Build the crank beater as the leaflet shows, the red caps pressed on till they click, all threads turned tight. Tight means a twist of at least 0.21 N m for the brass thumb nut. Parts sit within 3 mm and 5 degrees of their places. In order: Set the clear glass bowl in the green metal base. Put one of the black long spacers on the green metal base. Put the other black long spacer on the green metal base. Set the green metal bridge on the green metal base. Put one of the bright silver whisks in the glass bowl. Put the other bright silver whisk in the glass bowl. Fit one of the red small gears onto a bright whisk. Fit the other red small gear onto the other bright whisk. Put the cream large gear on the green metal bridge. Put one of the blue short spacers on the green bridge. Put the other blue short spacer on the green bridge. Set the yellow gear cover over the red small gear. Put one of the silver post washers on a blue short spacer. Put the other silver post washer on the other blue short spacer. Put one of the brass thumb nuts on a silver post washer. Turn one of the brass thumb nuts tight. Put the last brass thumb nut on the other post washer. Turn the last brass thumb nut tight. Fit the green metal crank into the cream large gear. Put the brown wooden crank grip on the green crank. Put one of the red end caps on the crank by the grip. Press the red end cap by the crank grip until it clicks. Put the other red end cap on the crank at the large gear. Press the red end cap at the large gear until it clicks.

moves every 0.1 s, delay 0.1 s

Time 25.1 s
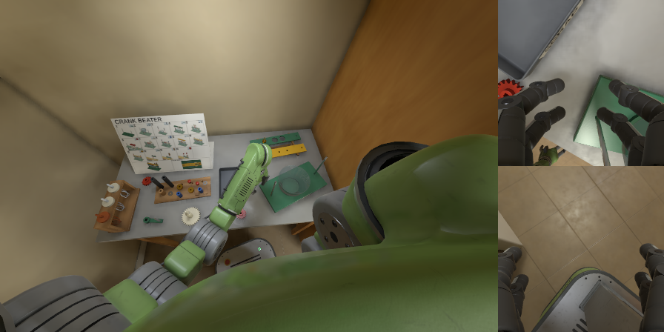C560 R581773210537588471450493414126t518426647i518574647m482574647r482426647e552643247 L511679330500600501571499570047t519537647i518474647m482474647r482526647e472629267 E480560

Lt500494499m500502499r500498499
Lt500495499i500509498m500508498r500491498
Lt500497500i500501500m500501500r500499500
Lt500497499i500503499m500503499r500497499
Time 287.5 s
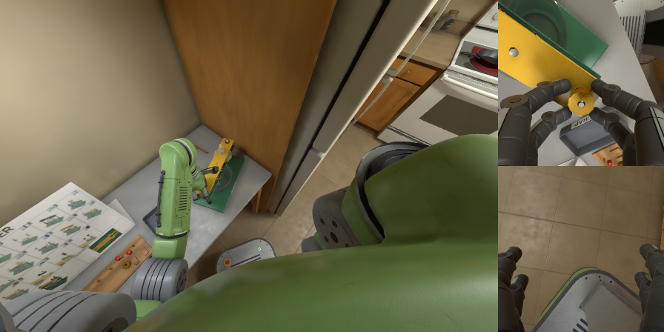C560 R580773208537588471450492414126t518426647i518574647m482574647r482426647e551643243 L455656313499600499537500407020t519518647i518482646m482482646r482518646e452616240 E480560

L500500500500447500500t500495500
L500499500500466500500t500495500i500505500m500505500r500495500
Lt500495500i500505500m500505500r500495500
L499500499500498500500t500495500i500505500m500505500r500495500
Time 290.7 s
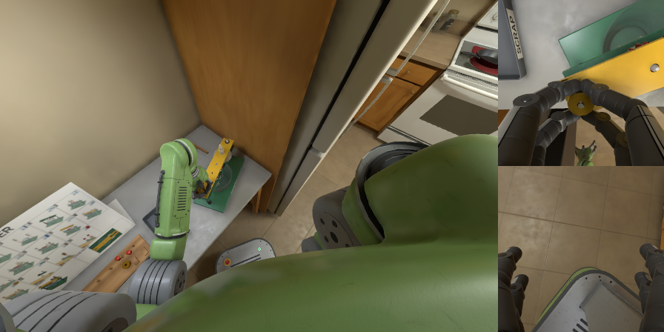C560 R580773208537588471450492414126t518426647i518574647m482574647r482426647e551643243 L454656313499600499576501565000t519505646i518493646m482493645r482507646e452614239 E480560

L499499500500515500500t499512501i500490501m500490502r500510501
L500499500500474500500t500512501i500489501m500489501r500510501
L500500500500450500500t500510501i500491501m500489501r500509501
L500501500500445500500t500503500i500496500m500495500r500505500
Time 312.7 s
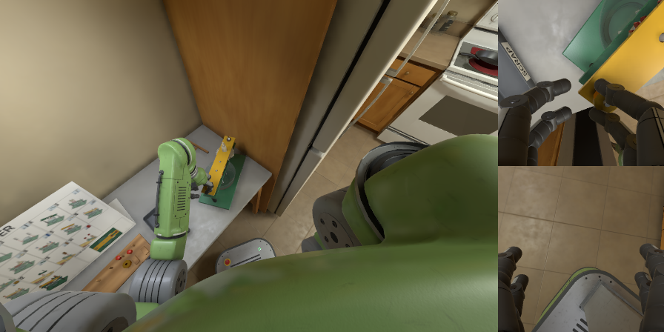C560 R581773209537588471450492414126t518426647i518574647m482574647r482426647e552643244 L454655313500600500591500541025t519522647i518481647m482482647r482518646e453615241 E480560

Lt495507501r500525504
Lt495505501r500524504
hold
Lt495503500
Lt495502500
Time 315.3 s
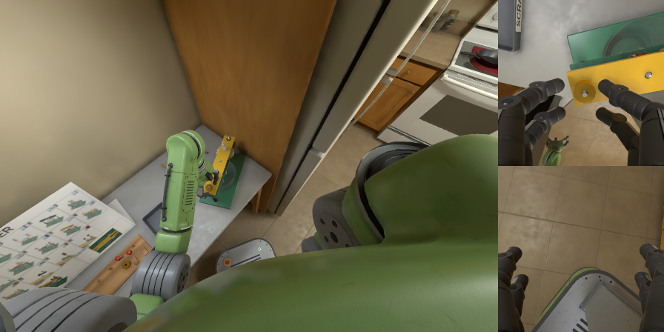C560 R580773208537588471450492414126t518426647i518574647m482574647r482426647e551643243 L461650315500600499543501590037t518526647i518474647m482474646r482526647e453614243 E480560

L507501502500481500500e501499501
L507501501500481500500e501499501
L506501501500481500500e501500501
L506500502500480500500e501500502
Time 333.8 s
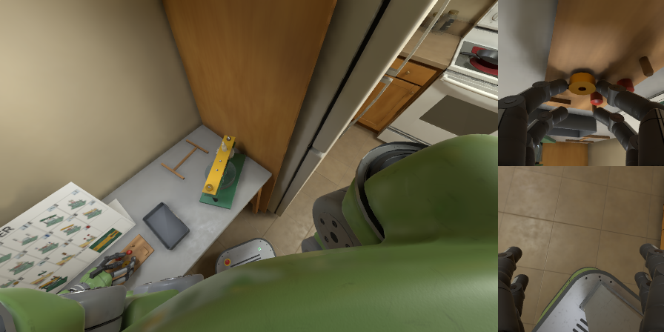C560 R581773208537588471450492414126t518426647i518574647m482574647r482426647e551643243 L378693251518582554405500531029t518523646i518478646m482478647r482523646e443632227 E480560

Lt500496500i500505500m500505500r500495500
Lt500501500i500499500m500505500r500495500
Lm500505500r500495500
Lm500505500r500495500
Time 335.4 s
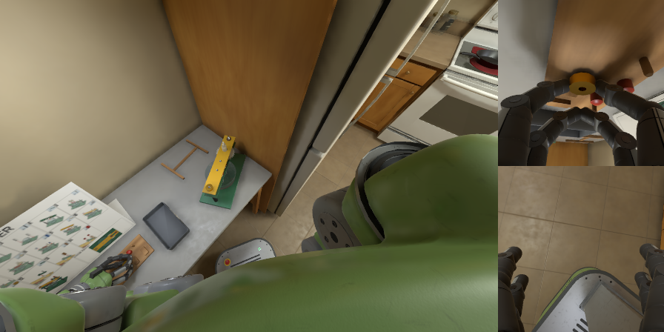C560 R581773208537588471450492414126t518426647i518574647m482574647r482426647e551643243 L378693251518582554405500531022t518520646i518482646m482495646r482506646e443632227 E480560

L501484500
L501484500
L501489500
hold
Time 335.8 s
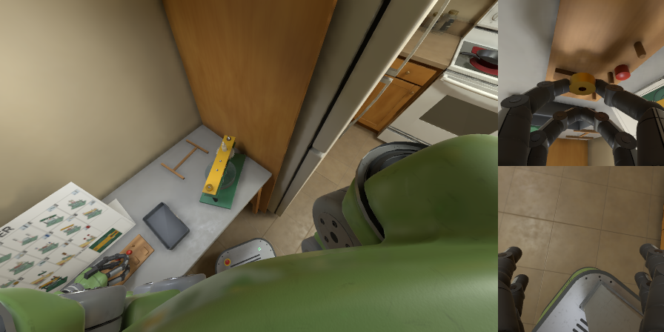C560 R581773208537588471450492414126t518426647i518574647m482574647r482426647e551643243 L378687251517582554405500531022t518520646i518482646m482495646r482506646e443631227 E480560

hold
L500500501
L501498502
L503489510
L506478521499500501500
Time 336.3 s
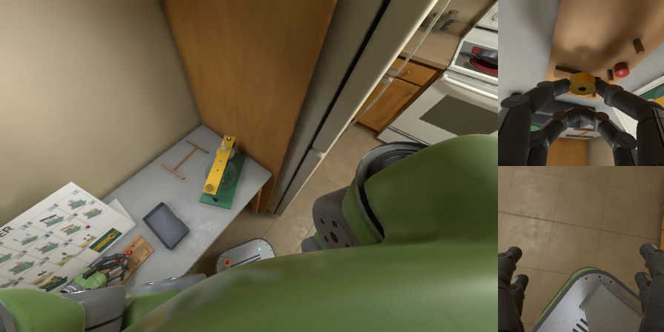C560 R581773208537588471450492414126t518426647i518574647m482574647r482426647e551643243 L378687251518582554405500531022t518520646i518482646m482495646r482506646e443631227 E480560

L510472534497500502500
L514470545495500502500
L516474551493500502500
L517479553492500502500
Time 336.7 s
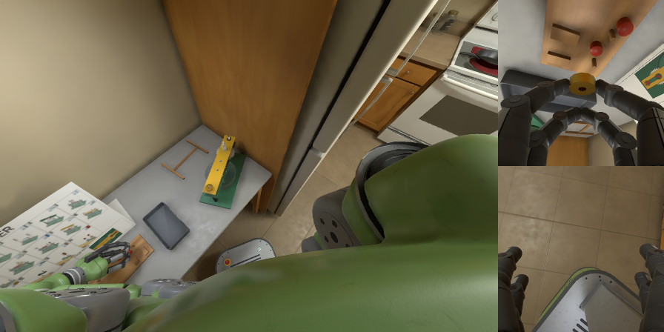C560 R581773208537588471450492414126t518426647i518574647m482574647r482426647e551643243 L382677263516585550405500531022t518520646i518482646m482495646r482506646e448630229 E480560

L517482553493500502500
L518483553495500502500
L519484553497500501500
L520484553
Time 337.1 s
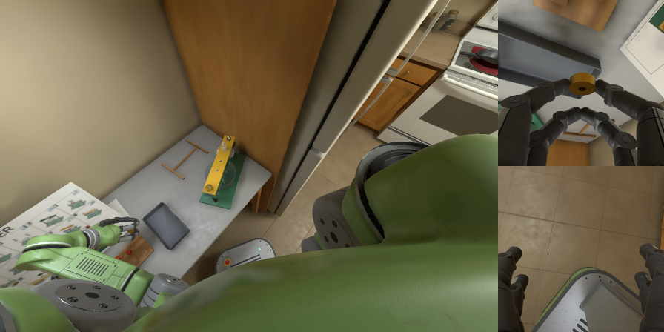C560 R581773208537588471450492414126t518426647i518574647m482574647r482426647e551643243 L388669284513590541405500531022t518520646i518482646m482495646r482506646e449630229 E480560

L521484552500500500500
L523484551
L524484550
L526484550
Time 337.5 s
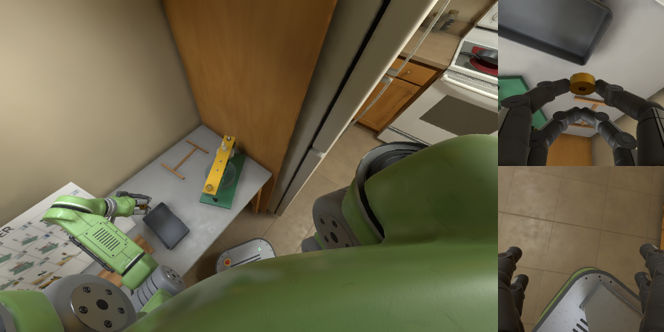C560 R581773208537588471450492414126t518426647i518574647m482574647r482426647e551643243 L397663305512591539405500531022t518520646i518482646m482495646r482506646e445630234 E480560

L528484549
L530484547
L532484546501498500500
L534484545501496500500
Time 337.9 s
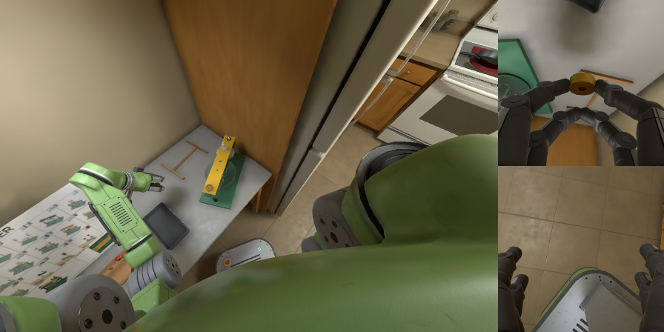C560 R581773208537588471450492414126t518426647i518574647m482574647r482426647e551643243 L409656325512591539405500531022t518520646i518482646m482495646r482506646e442629242 E480560

L535484543501493499500
L537484541501492499500
L539485540502491499500
L541485539504489500500
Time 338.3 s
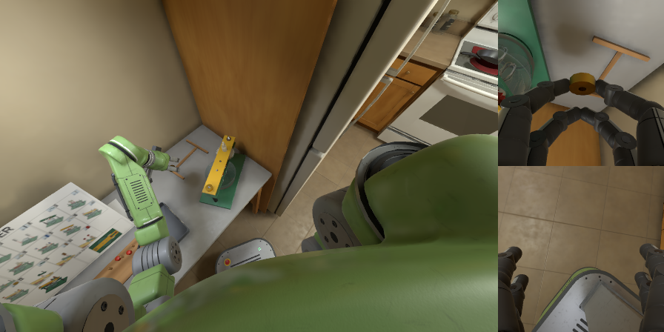C560 R581773208537588471450492414126t518426647i518574647m482574647r482426647e551643243 L423650343510591541403500523022t518520646i518482646m482495646r482506646e442627253 E480560

L542487537506488499500
L543487535507487499500
L545489534507487499500
L546490533507486500500
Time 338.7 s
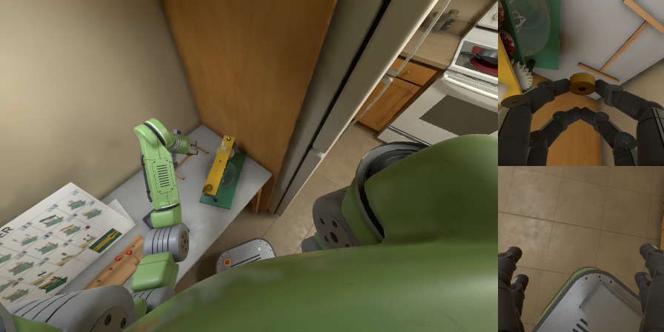C560 R581773208537588471450492414126t518426647i518574647m482574647r482426647e551643243 L440645358503588547400500507022t518520646i518482646m482495646r482506646e447626261 E480560

L546492532507486501500
L547494532507486501500
L548499532505486500500
L547504530503487500500
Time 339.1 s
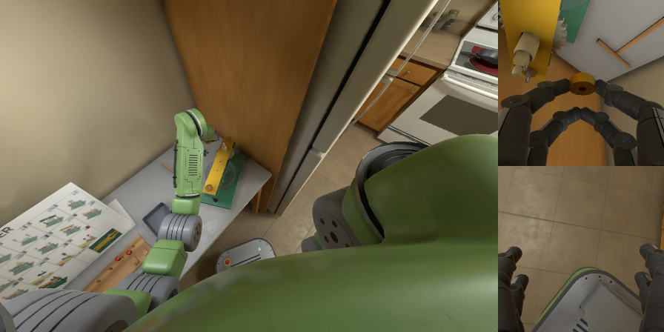C560 R580773208537588471450492414126t518426647i518574647m482574647r482426647e551643243 L459641372492583555401499487022t518520646i518482646m482495646r482506646e456624269 E480560

L541508526502490500500
L532509521501493500500
L518506512
hold
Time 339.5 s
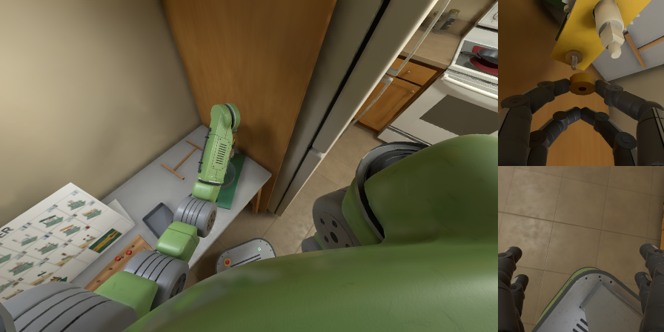C560 R580773208537588471450492414126t518426647i518574647m482574647r482426647e551643243 L475644383484582555404500472022t518520646i518482646m482495646r482506646e465618278 E480560

hold
hold
hold
hold
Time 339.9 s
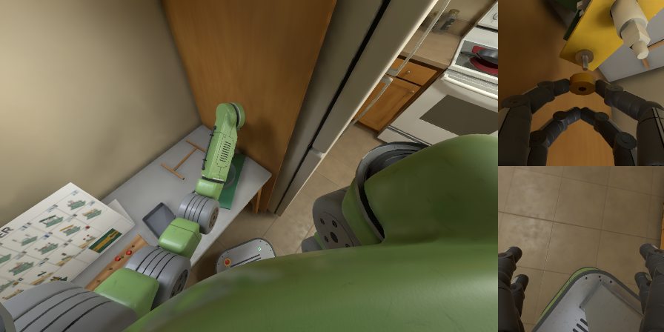C560 R580773208537588471450492414126t518426647i518574647m482574647r482426647e551643243 L477645384484582555404500471022t518520646i518482646m482495646r482506646e467618280 E480560

L499499499
hold
hold
L498503498
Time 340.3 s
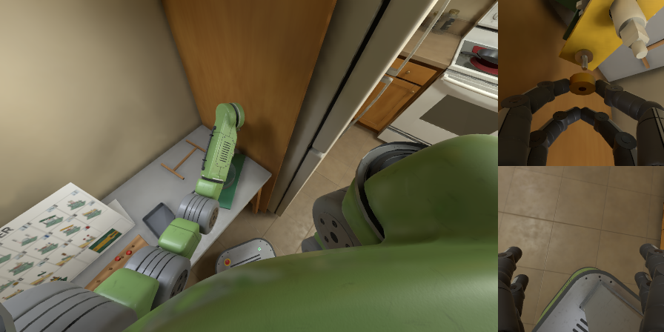C560 R580773208537588471450492414126t518426647i518574647m482574647r482426647e551643243 L477645384484582555404500472022t518520646i518482646m482495646r482506646e466618279 E480560

L497507498
hold
L499502499
L499502499
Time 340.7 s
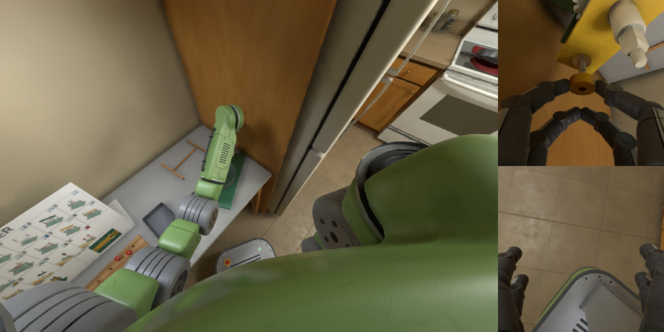C560 R580773208537588471450492414126t518426647i518574647m482574647r482426647e551643243 L476647384484582555404500472022t518520646i518482646m482495646r482506646e466619279 E480560

L499505498
L499506498
L500505499
L500503499
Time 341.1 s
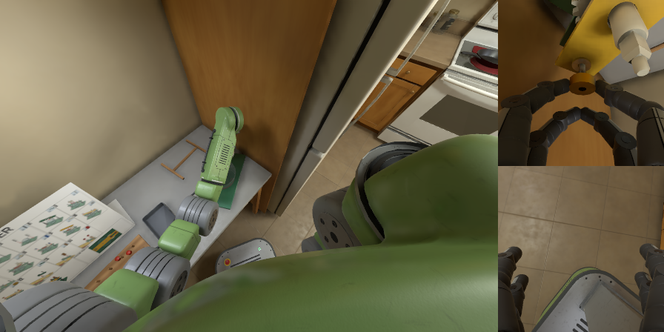C560 R580773208537588471450492414126t518426647i518574647m482574647r482426647e551643243 L476649384484582555404500472022t518520646i518482646m482495646r482506646e466619278 E480560

hold
hold
hold
L499503499
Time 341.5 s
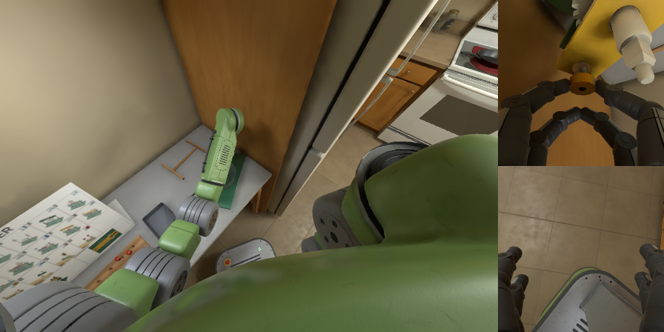C560 R580773208537588471450492414126t518426647i518574647m482574647r482426647e551643243 L477650384484582555404500472022t518520646i518482646m482495646r482506646e466620278 E480560

L499507499
L499506498
hold
hold
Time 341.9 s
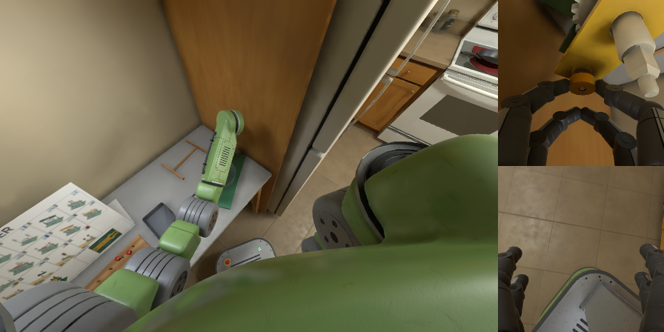C560 R580773208537588471450492414126t518426647i518574647m482574647r482426647e551643243 L476652384484582555404500472022t518520646i518482646m482495646r482506646e466620278 E480560

L499500499t500491497i500513495m500512494r500489494
Lt500497499i500504499m500504498r500496498
Lt500501500i500499500m500499500r500501500
Lt500501500i500499500m500499500r500501500
Lt500502500i500499500m500498500r500501500
Lt500502500i500498500m500498500r500502500
Lt500506500i500495500m500493500r500507500
Lt500508500i500491500m500484500r500517500
Lt500505500i500494500m500483500r500517500
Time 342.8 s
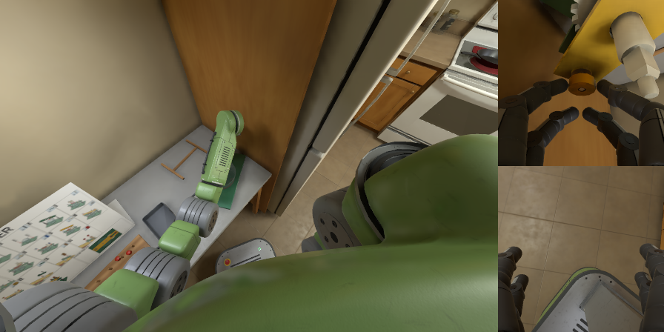C560 R580773208537588471450492414126t518426647i518574647m482574647r482426647e551643243 L476652384484582555404500472034t518526646i518476647m482489646r482512646e466620278 E480560

Lt500501500i500498500
L500499499498500499500t500498500
L500501498489500497500
L499502498479500494500t500498500
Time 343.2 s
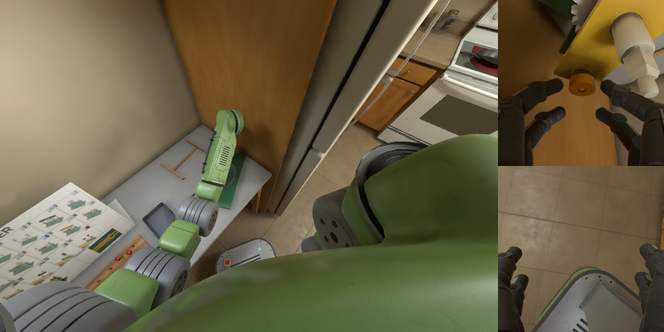C560 R580773208537588471450492414126t518426647i518574647m482574647r482426647e551643243 L477652384484583553404500472040t518528646i518472647m482474646r482526646e466620278 E480560

L499502498474500492500
L499502498473500492500
L500502497474500492500
L500501497476500492500
